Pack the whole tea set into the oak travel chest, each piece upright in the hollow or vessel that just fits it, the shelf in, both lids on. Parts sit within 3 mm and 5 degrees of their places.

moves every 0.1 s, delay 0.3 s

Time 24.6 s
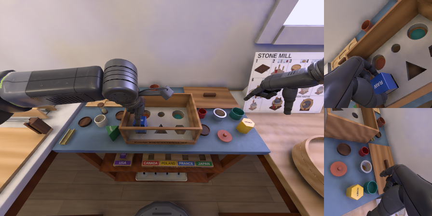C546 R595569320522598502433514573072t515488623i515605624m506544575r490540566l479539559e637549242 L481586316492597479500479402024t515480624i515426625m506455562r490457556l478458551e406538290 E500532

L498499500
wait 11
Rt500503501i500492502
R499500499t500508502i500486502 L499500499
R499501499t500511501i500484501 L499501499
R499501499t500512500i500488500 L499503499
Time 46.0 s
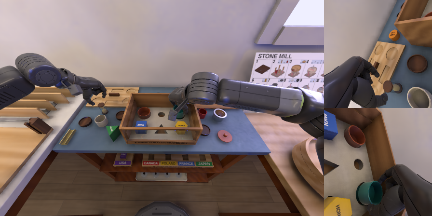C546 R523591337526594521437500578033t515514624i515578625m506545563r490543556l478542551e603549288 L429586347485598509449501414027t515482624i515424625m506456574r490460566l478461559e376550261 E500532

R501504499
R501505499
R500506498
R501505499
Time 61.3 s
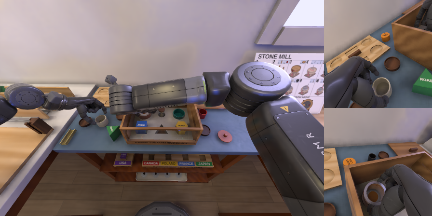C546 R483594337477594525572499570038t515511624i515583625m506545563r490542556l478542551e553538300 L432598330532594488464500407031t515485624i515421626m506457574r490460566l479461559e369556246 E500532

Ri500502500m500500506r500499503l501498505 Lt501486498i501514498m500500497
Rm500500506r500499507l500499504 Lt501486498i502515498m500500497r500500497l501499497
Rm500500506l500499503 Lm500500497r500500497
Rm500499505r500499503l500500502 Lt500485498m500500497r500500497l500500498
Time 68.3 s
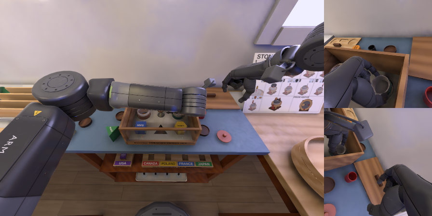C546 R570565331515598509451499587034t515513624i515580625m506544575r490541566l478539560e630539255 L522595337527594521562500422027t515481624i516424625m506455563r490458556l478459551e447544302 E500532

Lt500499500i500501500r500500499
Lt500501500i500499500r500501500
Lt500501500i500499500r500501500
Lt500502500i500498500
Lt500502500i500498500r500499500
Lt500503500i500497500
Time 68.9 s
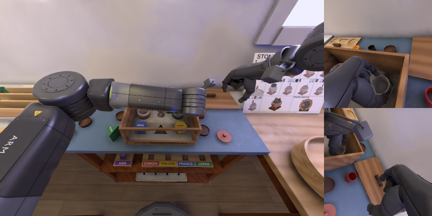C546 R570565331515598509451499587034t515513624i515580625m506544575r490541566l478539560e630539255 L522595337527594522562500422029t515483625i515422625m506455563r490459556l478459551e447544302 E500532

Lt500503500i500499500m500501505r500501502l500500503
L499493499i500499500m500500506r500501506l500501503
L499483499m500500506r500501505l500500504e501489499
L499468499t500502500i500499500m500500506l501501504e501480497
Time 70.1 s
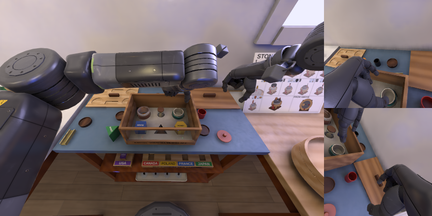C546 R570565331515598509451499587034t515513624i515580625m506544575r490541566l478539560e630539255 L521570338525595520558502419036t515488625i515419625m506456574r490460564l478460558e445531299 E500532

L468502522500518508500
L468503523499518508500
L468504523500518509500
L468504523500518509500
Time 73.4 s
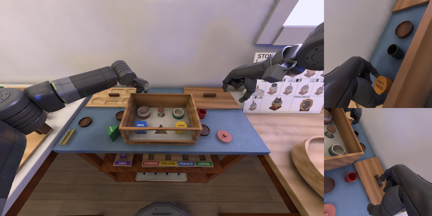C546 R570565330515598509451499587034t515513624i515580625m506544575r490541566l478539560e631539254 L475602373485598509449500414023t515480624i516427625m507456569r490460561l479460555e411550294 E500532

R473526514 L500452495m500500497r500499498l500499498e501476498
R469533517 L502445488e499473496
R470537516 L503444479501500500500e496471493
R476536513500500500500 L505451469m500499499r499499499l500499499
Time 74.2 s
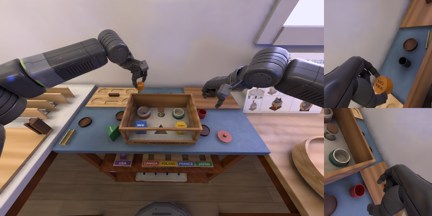C546 R556582339515599509451500587034t515513624i515580625m506544575r490541566l478539560e624541267 L476575366485598510449501414023t515480624i516427625m507456564r490459557l479459552e409537291 E500532

L508516453500500500500
L506532467
L503538484500500500500
L500534495
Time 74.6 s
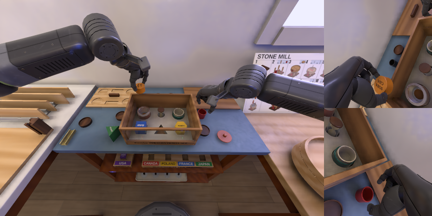C546 R553592341515599509451500587034t515513624i515580625m506544575r490541566l478539560e622545270 L480568344485598511448502415024t515480624i516427625m507455563r490458556l478458551e402531286 E500532

L499525499
L500514499
hold
L500501499
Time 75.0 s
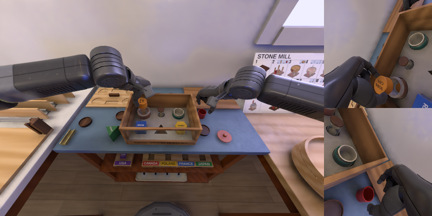C546 R553592341515599509451500587034t515513624i515580625m506544575r490541566l478539560e623545269 L481581338485598511448502415024t515480624i516427625m507455563r490458556l478458551e400538286 E500532

hold
hold
hold
hold
L500500499
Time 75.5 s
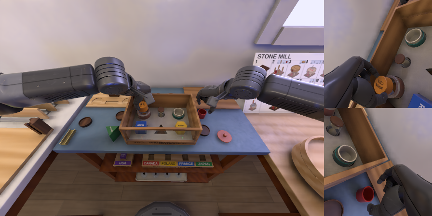C546 R553592341515599509451500587034t515513624i515580625m506544575r490541566l478539560e623545270 L482584338485598511448502415024t515480624i516427625m507455563r490458556l478458551e401539287 E500532

L500501499
L500503499
L499504499
L499504499
L499504499
L500504500
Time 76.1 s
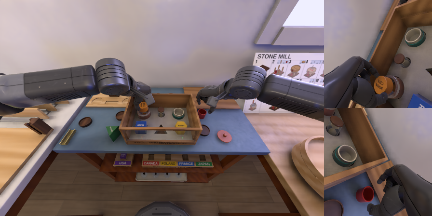C546 R553592341515599509451500587034t515513624i515580625m506544575r490541566l478539560e623545270 L482585338485598511448502415024t515480624i516427625m507455563r490458556l478458551e401539287 E500532

L500505500
L500505499e502499501
L499505499
L499504499
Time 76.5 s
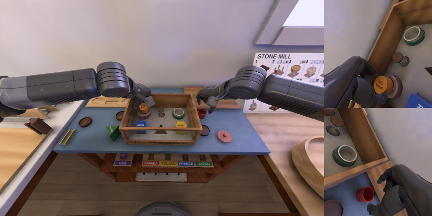C546 R553592341515599509451500587034t515513624i515580625m506544575r490541566l478539560e623545270 L482587338485598511448502415024t515480624i516427625m507455563r490458556l478458551e400540287 E500532

L499503499
L500502499
hold
Lt502486497i501514497r500499500
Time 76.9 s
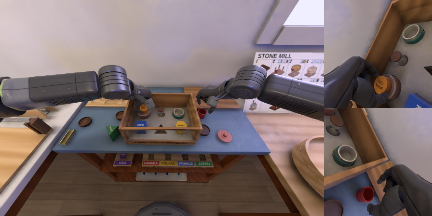C546 R553592340515599509451500587034t515513624i515580625m506544575r490541566l478539560e623545269 L482589338485598511448502415024t515480624i516427625m507455563r490458556l478458551e400540287 E500532

hold
hold
R499509500 Lt501493499i501507499
R499517500t500503500i500497500e499504502 L500500498t499500500i501500500r500501500
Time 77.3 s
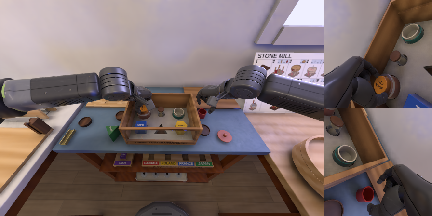C546 R553592340515599509451500587034t515513624i515580625m506544575r490541566l478539560e623545269 L482590338485598511448502415024t516480624i515427625m507455563r490457556l478458551e400540287 E500532

R499520499t500509500i500492500 Lt499501500i500499500
R499515499t500512500i500488500 Lt499501500i500499500
R500509499t500503500i500497500m500500499r500500499l501500499 Lt500502500i500498500
Rt501506499i501494499m500500497r500500498l501501498 Lt500503500i500497500
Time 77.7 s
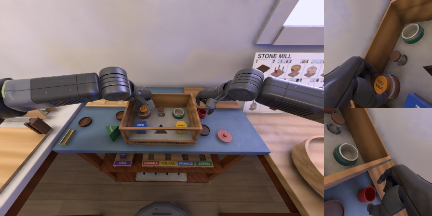C546 R553596341515599509451500587032t515514624i515579625m506544575r490541566l478539560e623546270 L482590337485598511448502415025t516481624i516426625m507455563r490458556l478458551e401541287 E500532

Rt501512498i502489498r500500497l501500497 Li500498500m500501502r500500501l500501501
Rt501513497i502487497m500500497r500500497l501500497 Lm500501505r500502503l501502503
R499499499t501514497i501486497m500500497r500500497 Li500499500m500502507r500501506l500502505
Rm500500497r500500497l501500497 Lm500501507r500501504l500501503
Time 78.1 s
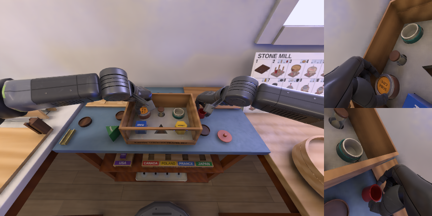C546 R553599341515599509451500587023t515521624i515573625m506544573r490541565l479539559e623547270 L482590337485598511448502415029t515483624i516424625m507455563r490458556l478458551e400541287 E500532

Rm500500497r500500497 Lm500500506r500500503l500500502
R500493499m500500497r500500497l500500498 L499493499r500500502l501500502
R500482499m500500497r500501497l500500498 L499482499r500500502
R499467499 L499469499r500500502l500500502
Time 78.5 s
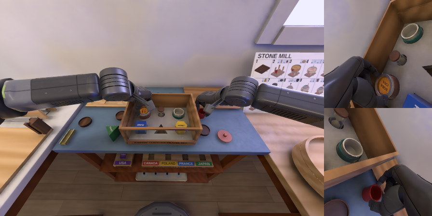C546 R553600341515599509451500587021t515522624i515572625m506544569r490540561l479539555e623547270 L482590337485598511448502415030t515484624i515422625m507457571r490460562l478461555e400541287 E500532

R498453499m500500497r500501498l500501498 L500459499r500500502l500500502
R494445498e493476503 L500458499500502500500t500506500i500494500r500500502
R488443498e488473507 L498463498499505500500l500500502
R476448496m500501499r500501499l500501499e482474513 L493472495499510500500t500504500
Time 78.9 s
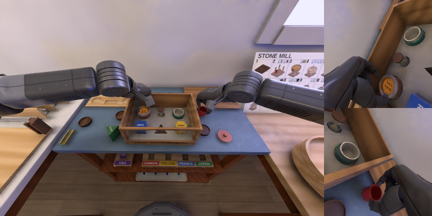C546 R553591341515599509451499587021t516522624i515572625m506544566r490541558l479539553e622543269 L482582337485598511448502415030t515484624i515422625m507456574r490460564l478461558e401536286 E500532

R464457495e475475519 L487481491498515500500
R453470493499500500500 L483489488498518499500
R447484493r499501499l500501500 L480495486497519499500
R450503493 L479499485497520499500
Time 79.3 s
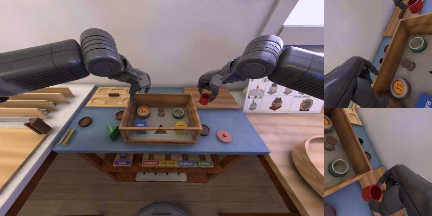C546 R547571340515599509451499587021t516522624i515572625m506544563r490542557l478541551e616533274 L480569337486598512440501420038t515490624i515417625m507456574r490460566l478461560e398533283 E500532

R460524494 L480501485497520499500e480509483
R475537496 L481502484497520500500e482509484
R489539498 L481502485497519500500
R498533498 L481503485497519500500
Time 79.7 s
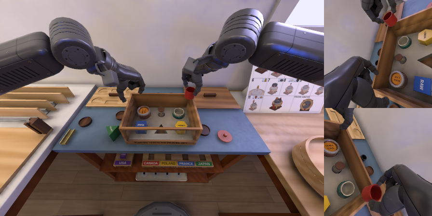C546 R530566338515599508451500587021t516522624i515572625m506545563r490543556l478542551e607529281 L474568332489599511424499436038t515490624i515416625m507456574r490460566l478461560e392536278 E500532

R501524498e500508502 L481502485497519499500
R501513499e500504501 L481502485497520499500
R501504499 L481502485497520500500
L481504486497520500500
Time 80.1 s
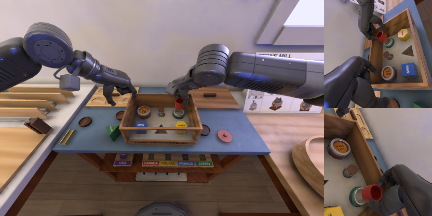C546 R523580337515599508451500587021t516522624i515572625m506545563r490543556l478542551e603534286 L466569326493599510409497458038t515490624i515416625m507456574r490460566l478461560e385540272 E500532

L481505486497519500500
R501499499500501500500 L482508486498519500500
L484511487498519500500
L486514489497520500500
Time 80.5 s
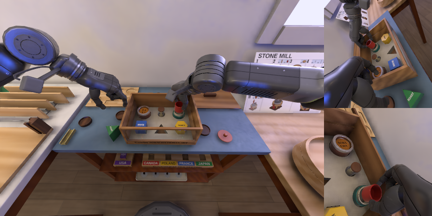C546 R523584337515599508451500587021t516522624i515572625m506545563r490543556l478542551e603535286 L459570321496600508401497484038t515490624i515416625m507456574r490460566l478461560e381544268 E500532

L489517492497520500500e501507502
L493520494497520500500e503507505
L495522495497519500500e505508508
L497521497497517500500e506509509
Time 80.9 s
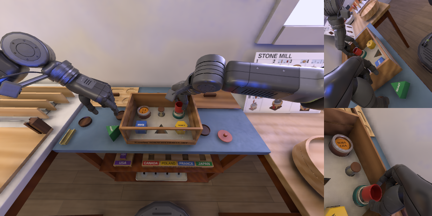C546 R523584337515599508452500588021t516522624i515572625m506545563r490543556l478542551e603535286 L451576315498600505401498514038t515490624i515416625m507456574r490460566l478461560e379549266 E500532

L499518498498515500500
L500512499499511500500
R501499499 L501506499
hold
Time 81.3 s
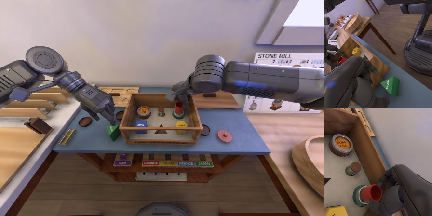C546 R523584337515599508452500588021t516522624i515572625m506545563r490543556l478542551e603535286 L449585314500600501408499538038t515490624i515416625m507456574r490460566l478461560e381552269 E500532

Rt500514497 L501498499500500500500
hold
hold
hold
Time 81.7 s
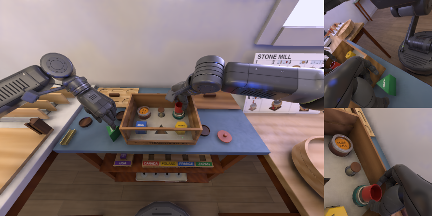C546 R523584337515599508452500588021t515522624i515572625m506545563r490543556l478542551e603535286 L449588314500600500411500545038t515490624i515416625m507456574r490460566l478461560e382553270 E500532

L502499499
R502499500
L502500499
hold
L501499499
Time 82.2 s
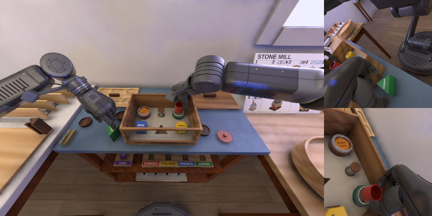C546 R523584337515599508452500588021t515522624i515572625m506545563r490543556l478542551e603535286 L449587314500600500411500545038t515490624i515416625m507456574r490460566l478461560e382553270 E500532

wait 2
R501500498
R500502497
R500504497
R500505498
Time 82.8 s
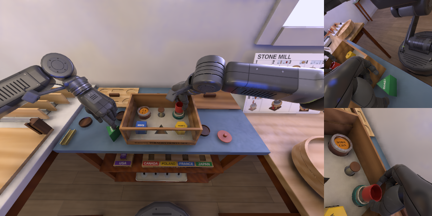C546 R523585337515599508452500588021t515522624i515572625m506545563r490543556l478542551e603535286 L450588314500600500411500545038t515490624i515416625m507456574r490460566l478461560e382553270 E500532

R501505499
R501505499
R501505499
R501505499
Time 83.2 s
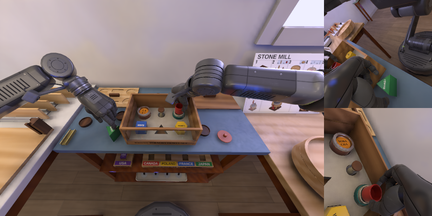C546 R523587337515599508452500588021t515522624i515572625m506545563r490543556l478542551e603536286 L450588314500600500411500545038t515490624i515416625m507456574r490460566l478461560e382553270 E500532

R501505499
R500505499
R500505499
R500505499
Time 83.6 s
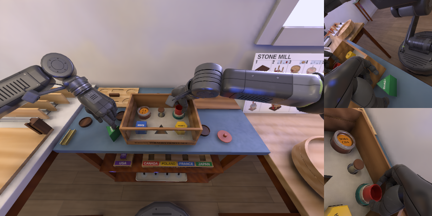C546 R523589337515599508452500588021t515522624i515572625m506545563r490543556l478542551e604537286 L450588314500600500411500545038t515490624i515416625m507456574r490460566l478461560e382553270 E500532

R501505499
R501505499
hold
hold
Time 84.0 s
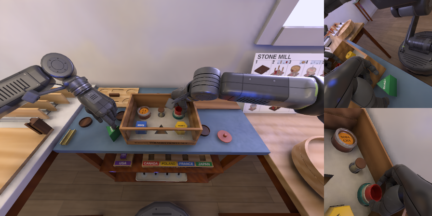C546 R523591337515599508452500588021t515522624i515572625m506545563r490543556l478542551e604539287 L450588314500600500411500545038t515490624i515416625m507456574r490460566l478461560e382553270 E500532

hold
R501499499t501510498i501489498
R501500499t500504500i500496500
Rt500499500i500501500
Rt500499500i500501500
